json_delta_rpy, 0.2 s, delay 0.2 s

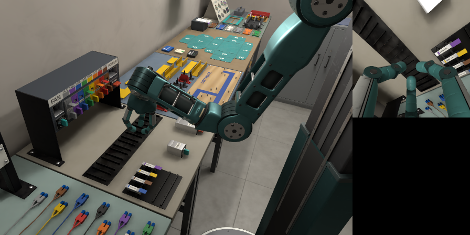R 449 -169 129, 11 -11 -99, 13 99 -10, 22, tips 0 -19 153, 16 9 153, -17 10 153. Base. Camera 395 551 684, -8 -81 -58, -100 4 7

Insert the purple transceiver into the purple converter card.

{"arm": {"position": {"x": -15.6, "y": 27.6, "z": -14.0}, "rotation": {"roll": 2.6, "pitch": 3.3, "yaw": 2.5}}}
